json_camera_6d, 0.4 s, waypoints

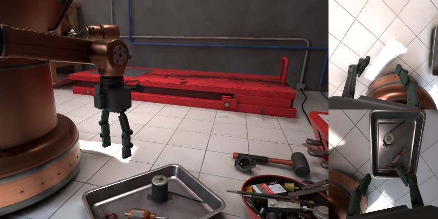R -142 109 678, -1 95 31, 73 22 -64, 87. L -241 -76 1075, -1 95 31, 15 31 -94, 90. Camera 535, 1 -95 -31
{"right": {"position": [-0.142, 0.109, 0.678], "rotation": [0.681, -0.221, 0.698, 0.732, 0.219, -0.645], "gripper": 0.087}, "left": {"position": [-0.241, -0.076, 1.075], "rotation": [0.988, -0.037, 0.150, 0.154, 0.312, -0.938], "gripper": 0.090}}

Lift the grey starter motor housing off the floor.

{"right": {"position": [-0.076, 0.133, 0.709], "rotation": [0.381, -0.282, 0.880, 0.924, 0.127, -0.360], "gripper": 0.086}, "left": {"position": [-0.277, -0.067, 1.167], "rotation": [0.986, 0.066, -0.154, -0.167, 0.306, -0.937], "gripper": 0.032}}
